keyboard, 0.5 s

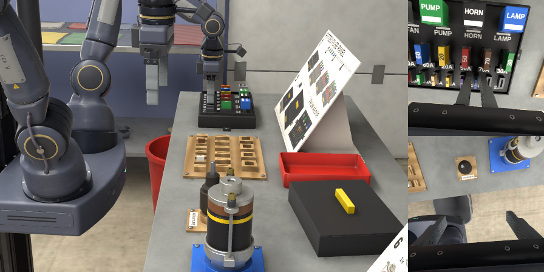R -79 305 1033, 0 100 0, -7 0 -100, 110. L 31 527 1690, -1 100 0, -2 0 -100, 16. Base. Camera 596, 1 36 93, 100 -2 0

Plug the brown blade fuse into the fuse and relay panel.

L> a5 r24 s39
